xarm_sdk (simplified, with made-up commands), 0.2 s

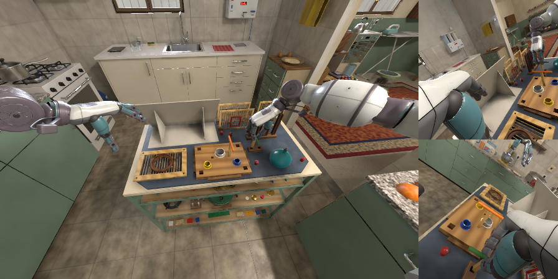R 652 -374 127, 0 0 -100, 11 99 0, 5, tips 22 45 153, 30 70 155, 6 70 154. L 647 181 280, 8 -29 -95, -72 65 -25, 119, tips 21 14 152, 30 -130 154, 6 -130 154. Base. Head -14 46. Camera 209 -19 629, 68 -16 -72, -24 -97 0
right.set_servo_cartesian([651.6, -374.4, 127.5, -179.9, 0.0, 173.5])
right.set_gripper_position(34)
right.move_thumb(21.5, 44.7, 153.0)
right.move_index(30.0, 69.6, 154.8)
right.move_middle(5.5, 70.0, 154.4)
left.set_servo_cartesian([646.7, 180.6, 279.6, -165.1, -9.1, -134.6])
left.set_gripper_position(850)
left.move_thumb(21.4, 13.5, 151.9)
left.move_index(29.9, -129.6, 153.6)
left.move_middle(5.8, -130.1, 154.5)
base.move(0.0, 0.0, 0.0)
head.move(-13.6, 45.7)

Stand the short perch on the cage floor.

right.set_servo_cartesian([650.6, -370.1, 137.5, -179.9, 0.0, 173.5])
right.set_gripper_position(0)
right.move_thumb(23.3, 57.5, 148.7)
right.move_index(29.6, 60.7, 151.7)
right.move_middle(5.8, 65.1, 152.4)
left.set_servo_cartesian([646.4, 180.8, 279.7, -165.1, -9.1, -134.6])
base.move(0.0, -0.1, 0.0)
